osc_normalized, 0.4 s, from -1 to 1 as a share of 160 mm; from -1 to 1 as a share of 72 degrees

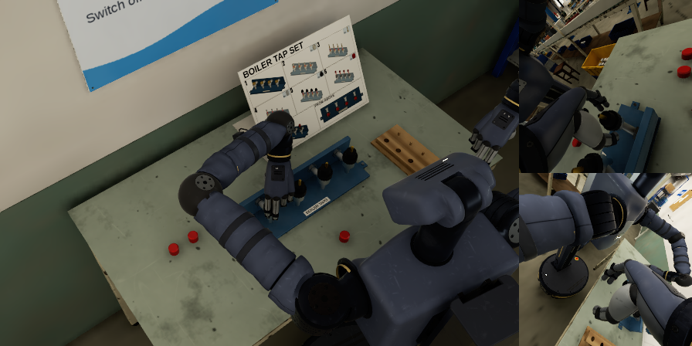R 231 -330 1092, 0 0 -100, -34 94 0, 53, tips 15 13 124, 24 81 125, 6 81 125, -10 40 66, -22 39 60. L 436 144 917, 0 0 -100, 89 -45 0, 53, tips 17 -13 124, 24 -81 126, 6 -81 126, -10 -40 63, -21 -39 57. Base. Camera -253 512 2139, 53 -25 -81, -43 -90 0

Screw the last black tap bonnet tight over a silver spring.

[0.000, 0.000, 0.000, 0.000, 0.000, 0.000, -0.12, 0.000, 0.000, 0.000, 0.000, 0.000, 0.000, 0.000, 0.000, 0.000, 0.000, 0.000, 0.000, 0.000, 0.000, 0.000, 0.031, -0.138, 0.177, 0.000, -0.001, 0.104, -0.11, 0.000, 0.000, 0.000, 0.000, 0.000, 0.000, 0.000, 0.000, 0.000, 0.001, 0.004, 0.015, -0.004, -0.001, 0.009, 0.000, 0.000, 0.000]
